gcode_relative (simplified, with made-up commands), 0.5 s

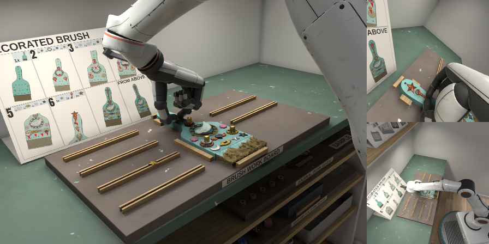R 589 -396 838, -4 -4 -100, -33 -94 5, 0, tips 24 53 154, 26 79 156, 9 64 89, -14 61 79, -31 59 72. Base. Camera 183 320 1205, 44 -80 -41, -89 -46 -4

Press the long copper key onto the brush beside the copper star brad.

G91 G1 X-2.3 Y1.2 Z3.0
